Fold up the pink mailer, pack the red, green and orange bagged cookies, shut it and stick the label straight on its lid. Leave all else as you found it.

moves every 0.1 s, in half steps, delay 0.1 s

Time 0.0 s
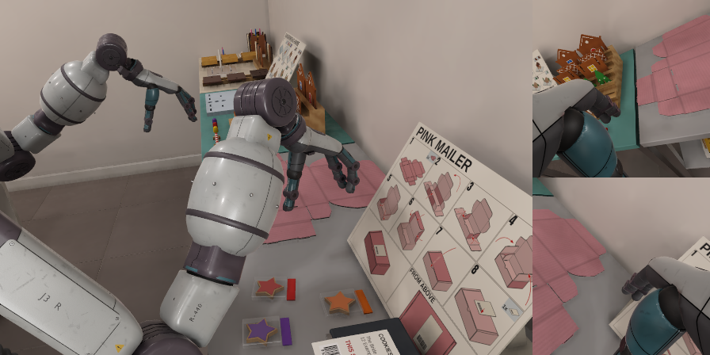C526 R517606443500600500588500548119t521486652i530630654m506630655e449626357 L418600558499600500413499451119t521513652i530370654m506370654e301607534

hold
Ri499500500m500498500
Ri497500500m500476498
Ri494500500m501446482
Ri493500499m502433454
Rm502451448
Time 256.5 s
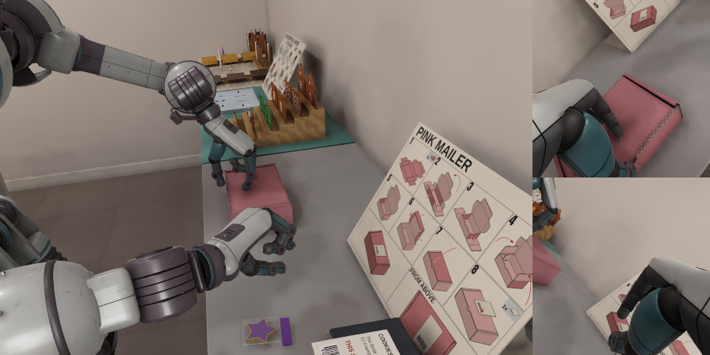C526 R496613398559572537547432557010t522537653i523580655m509554593e346591329 L468621489485599503403485519025t521474653i522411655m508446593e419580603

R484512415517528481500e412606592
R487510417517530481500e427604603
R487514417517530481500e442600612
R487512419517528479500e458594616 Li499495500
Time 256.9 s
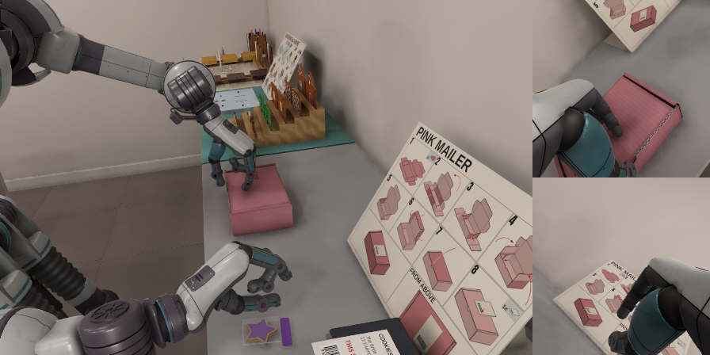C526 R493614381573560532547421539010t522537653i523580655m509554593e332607344 L468621489485599503403485519025t521474653i522411655m508446593e419580603

R489512419517528479500
R491512419519530481500
R491510421519530481500 Li499494500
R491510423517528481500e519560609
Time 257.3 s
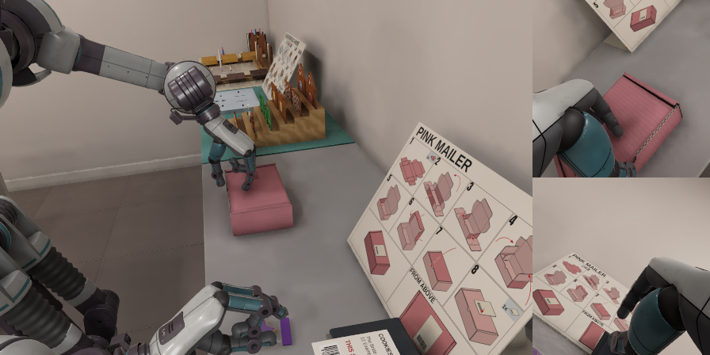C526 R490616362587545522542411518010t522537653i523580655m509554593e326626368 L468621489485599503403485519025t521474653i522411655m508446593e419580603

R495510431515526483500e526548592
R501506462509514489500e521528553
Li499495501
hold
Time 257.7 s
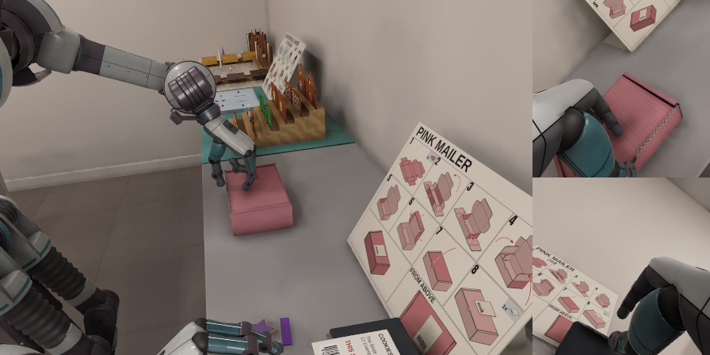C526 R488617350593534513534406505010t522537653i523580655m509554593e329635386 L468621489485599503403484520025t521474653i522410654m508446593e419580603

hold
hold
hold
R504502500 Li499494501
R506502500 Li499494502
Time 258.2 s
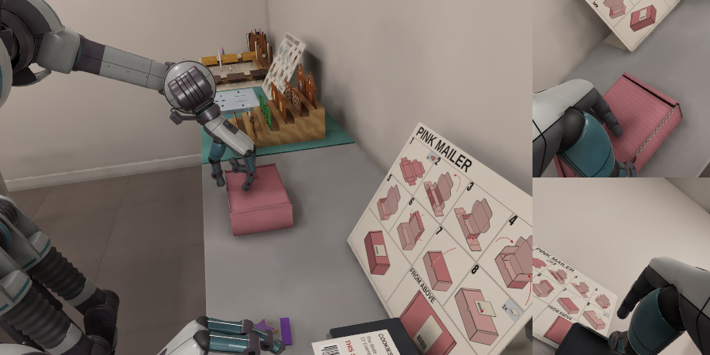C526 R488617350593534513534406505010t522537653i523580655m509554593e330636387 L468621489485599503403484519025t521474653i522410654m508446593e419580603

hold
hold
hold
R544514505
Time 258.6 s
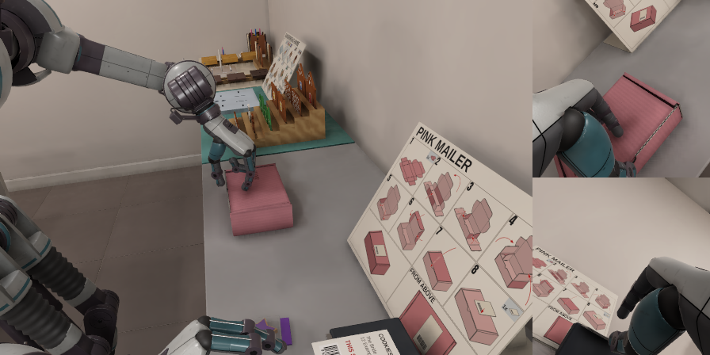C526 R489617350593534513534406505010t522537653i523580655m509554593e330636387 L468621489485599503403485520025t521474653i522411655m508446593e419580603

R581526511
R579522511e568508500
R554512508e538502495 Li499494500
R536502504e526500494
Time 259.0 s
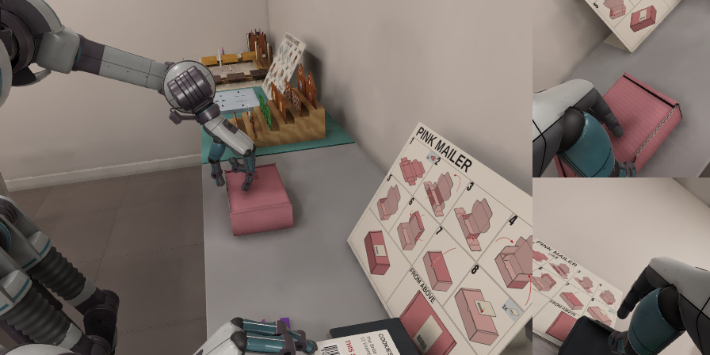C526 R502621352593534513534406505010t522537653i523580655m509554593e343637387 L468621489485599503403485520024t521474653i522412655m508446593e419580603

R530502504e524500496
R520500501 Li499492500
hold
hold
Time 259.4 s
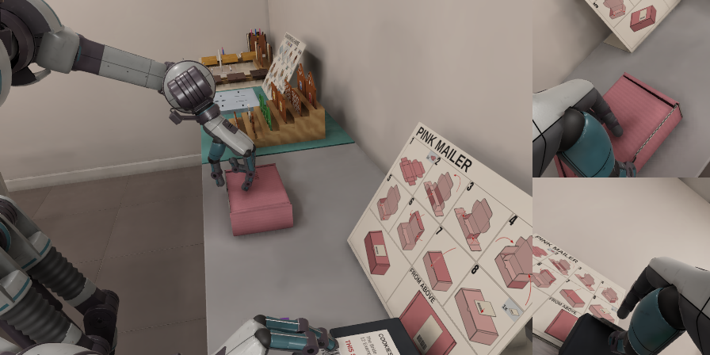C526 R507621353593534513534406505010t522537653i523580655m509554593e347637386 L468621489485599503403485520025t521474653i522410655m508446593e419580603

hold
hold
hold
hold
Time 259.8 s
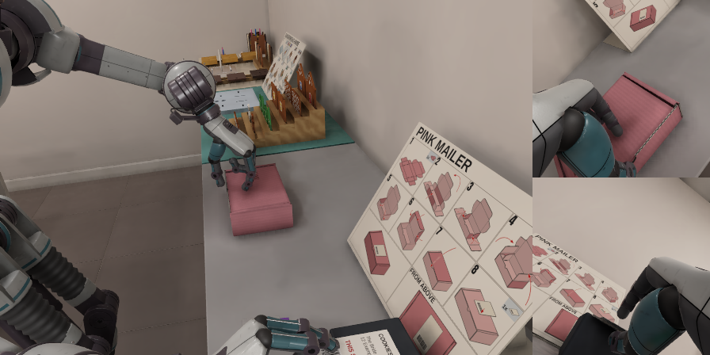C526 R507621353593534513534406505010t522537653i523580655m509554593e347637386 L468621489485599503403484520025t521474653i522410654m508446593e419580603

R502504498
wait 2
Li499493501
hold
Rt500502500i500497500
Rt500504500i501496500
Ri501496500
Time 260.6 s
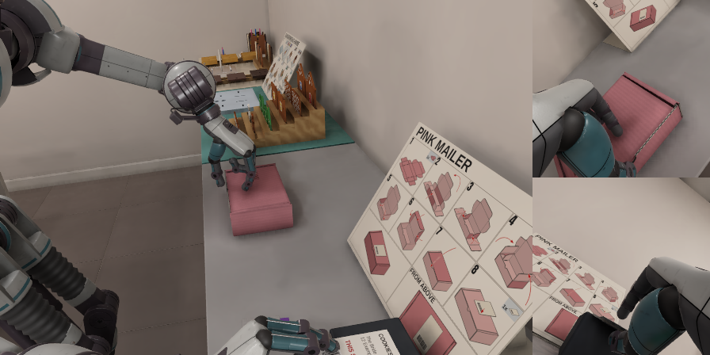C526 R507621353593534513534406505007t522539653i524578655m509554593e347637386 L468621489485599503403484520025t521474653i522410654m508446593e419580603

Rt500503500i501496500 Li499493502
Rt500503500i500496500
Rt500503500i500496500
Rt499503500i500495500
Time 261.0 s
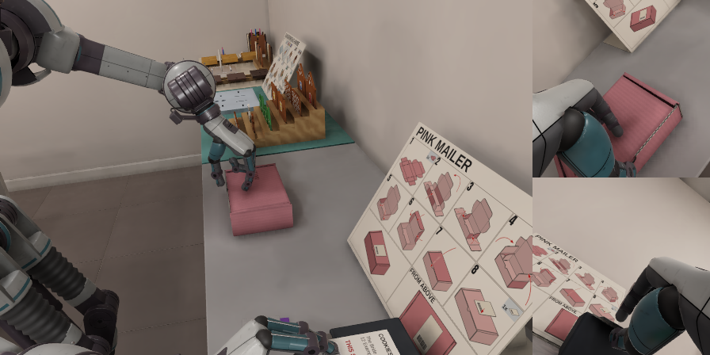C526 R507621353593534513534406505001t522543653i524573655m509554593e347637386 L468620489485599503403484520025t521474653i522410655m508446593e419580603

Rt499503500i500495500
Rt500503500i501495500
Rt500503500i501494500 Li499492500
Rt500504500
